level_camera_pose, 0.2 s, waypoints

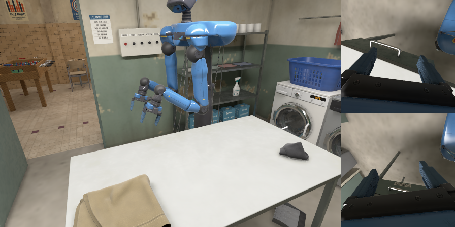R -272 565 1416, -29 92 -27, 86 38 36, 94. L -160 556 1178, -37 92 -9, 85 38 36, 93. Base. Camera 1476, -1 39 92, 100 3 0
R432641604471592473586538536094 L460639545463592491585538536093 B500500500

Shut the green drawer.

done
